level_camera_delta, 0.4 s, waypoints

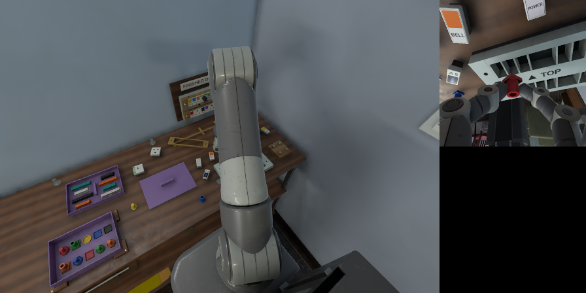R 45 745 578, 13 89 -43, 98 -6 18, 14, tips 0 -19 176, 30 111 168, 0 18 179, -30 111 167. Base. Camera 843, 0 76 65, 100 0 0

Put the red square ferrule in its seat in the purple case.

R379499409499517500487t500504499i500500500m500493498r500500500 B500500500
